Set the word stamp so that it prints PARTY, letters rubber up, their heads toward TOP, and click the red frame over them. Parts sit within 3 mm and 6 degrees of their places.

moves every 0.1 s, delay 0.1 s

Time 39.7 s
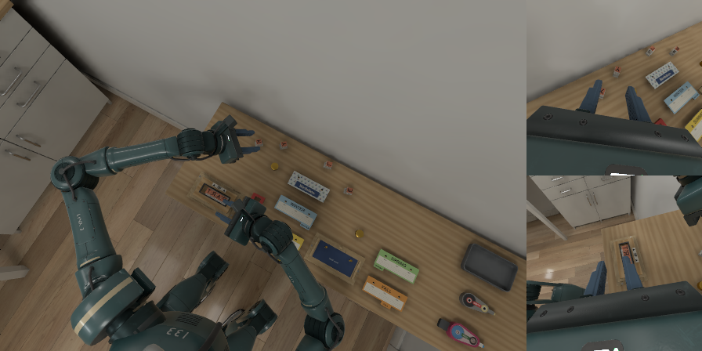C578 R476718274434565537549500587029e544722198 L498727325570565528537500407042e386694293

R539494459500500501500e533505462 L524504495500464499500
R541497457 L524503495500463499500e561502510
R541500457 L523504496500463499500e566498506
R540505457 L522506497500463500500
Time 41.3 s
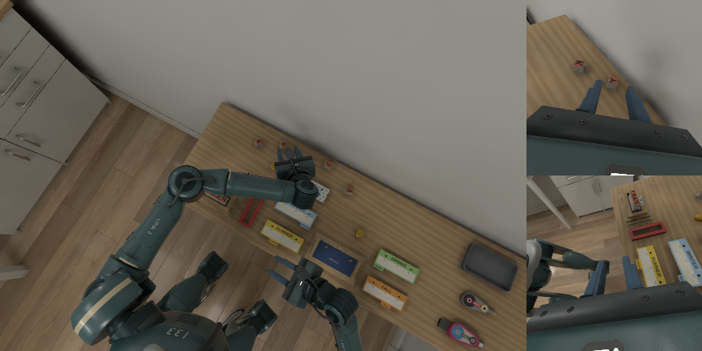C578 R510724238433564537548500587029e563732158 L521739323485564575598500519041e455696288

L497515512500501500500
L496519516
L497518515
L498513511
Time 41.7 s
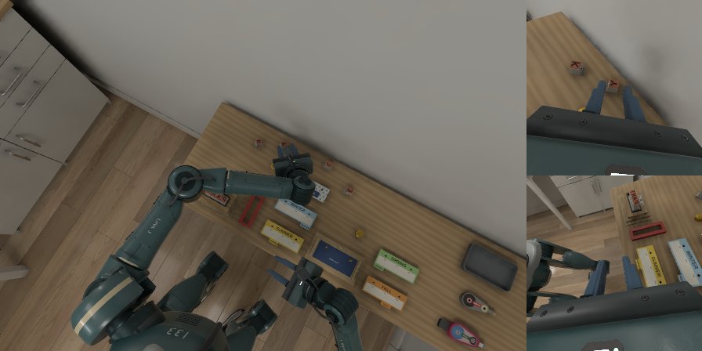C578 R510724238433564537548500587029e563732158 L520745328486564575598501518031e453700288

L498510508
L498506505
hold
hold
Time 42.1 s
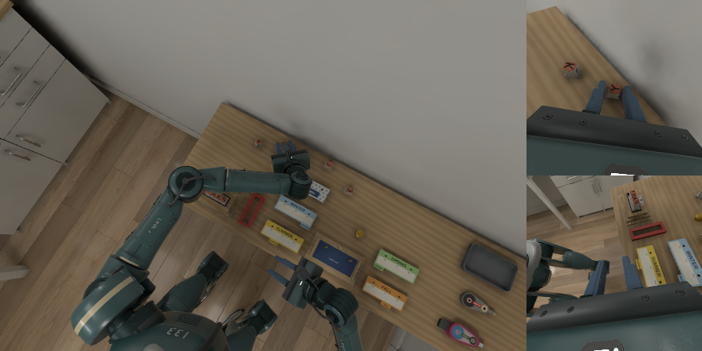C578 R510724238433564537548500587029e563732158 L519749332486564575598500518031e453701288

L501500500500500500479
hold
hold
hold
